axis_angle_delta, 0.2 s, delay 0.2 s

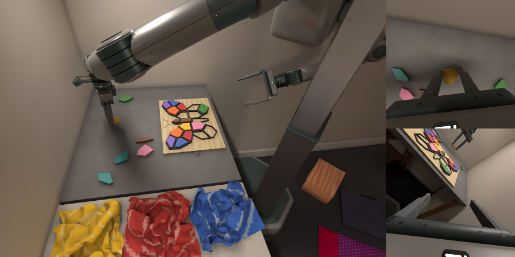R 233 -85 57, 74 54 -41, 65 -39 66, 128. L 583 505 49, 2 5 -100, 91 -41 0, 51. Base. Camera -126 853 691, 42 -59 -69, -78 -62 5

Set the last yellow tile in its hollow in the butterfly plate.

right position: 0.0 0.0 0.0
left position: -7.7 -9.8 0.2; rotation: -0.01 0.01 1.00 27.0; gripper: 4.5
base: 0.0 0.0 0.0
